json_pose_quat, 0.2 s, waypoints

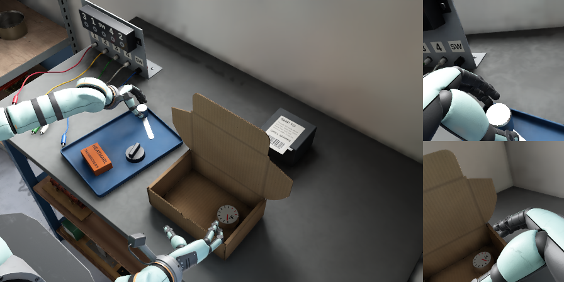R 362 -153 158, 61 63 -48, 72 -70 -2, 81, tips 13 -10 103, 18 89 104, 3 90 105. L 603 268 37, 35 -40 -85, -75 -66 0, 46, tips 12 -10 105, 18 -68 105, 4 -69 105. Base. Camera 63 -451 928, 49 41 -76, 65 -76 1
{"right": {"position": [0.362, -0.153, 0.158], "rotation": [0.205, -0.794, -0.330, -0.468], "gripper": 0.081, "thumb": [0.013, -0.010, 0.103], "index": [0.018, 0.089, 0.104], "middle": [0.003, 0.090, 0.105]}, "left": {"position": [0.603, 0.268, 0.037], "rotation": [0.113, 0.877, -0.394, 0.250], "gripper": 0.046, "thumb": [0.012, -0.010, 0.105], "index": [0.018, -0.068, 0.105], "middle": [0.004, -0.069, 0.105]}, "base": [0.000, 0.000, 0.000]}

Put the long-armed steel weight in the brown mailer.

{"right": {"rotation": [0.205, -0.793, -0.330, -0.468]}, "left": {"position": [0.602, 0.268, 0.031], "rotation": [0.112, 0.877, -0.393, 0.251], "gripper": 0.047, "index": [0.018, -0.067, 0.105], "middle": [0.004, -0.068, 0.105]}}
